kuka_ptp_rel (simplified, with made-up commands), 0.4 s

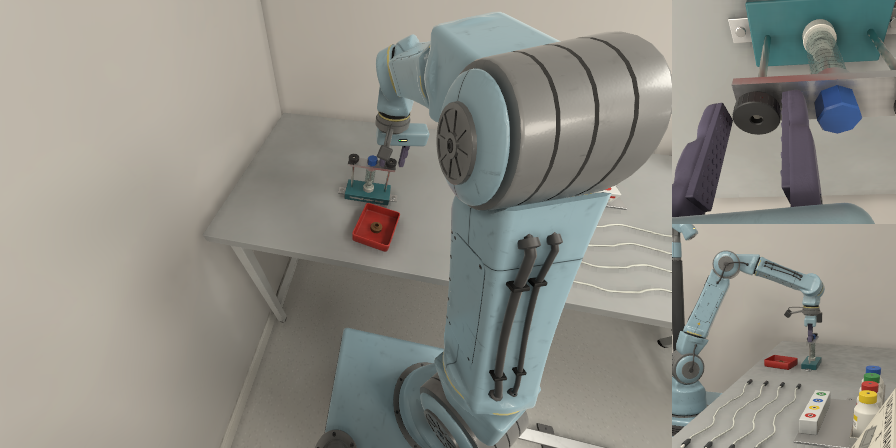R joints -44 19 -28 94 -14 83 -19, 498 182 124, 0 0 -100, -15 99 0, 33. Torso joints 370. Camera 13 200 490, 60 12 -79, 20 -98 0

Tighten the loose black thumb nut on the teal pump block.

PTP_REL {A1 7.42, A2 -2.61, A3 9.72, A4 2.35, A5 -2.99, A6 -1.41, A7 -41.80}
